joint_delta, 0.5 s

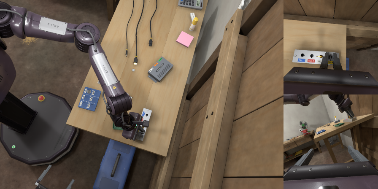R joints 32 66 -79 84 -3 62 -126, 419 -196 -8, 16 98 -10, 95 -18 -25, 110. L joints 78 21 -88 66 -60 -30 -51, 686 102 42, 50 3 -87, 6 -100 0, 13. Torso joints 708. Camera 673 -115 1129, -5 34 -94, 93 36 8

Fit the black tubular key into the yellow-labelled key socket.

L526528529569431492549540
